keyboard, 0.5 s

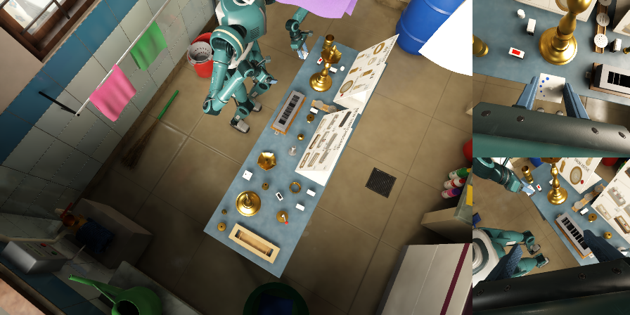R 83 1262 859, 52 77 38, 58 0 -81, 110. L 326 1493 1149, 43 87 -25, -49 0 -87, 44. Base. Camera 2437, -6 95 31, 100 6 0

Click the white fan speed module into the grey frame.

R> a4 f20 s55 e15 j1 x44 L> a1 r46 s31 e13 x6
